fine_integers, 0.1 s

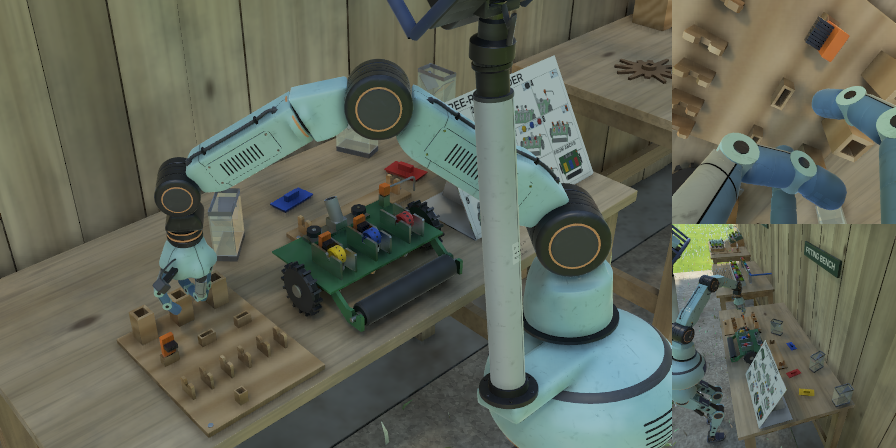R 404 458 113, 7 -1 -100, 100 1 7, 43, tips 0 28 103, 26 15 146, -26 15 147. Base. Camera -697 1004 1054, 66 -52 -55, -64 -77 -4
40365,45823,11291,21754,21879,662,4296,0,2838,10262,2625,1469,14649,-2613,1470,14656,0,0,0

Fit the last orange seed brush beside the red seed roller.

40506,49946,10292,21788,21900,956,4276,0,2834,10269,2648,1447,14721,-2634,1397,14724,0,-17,1
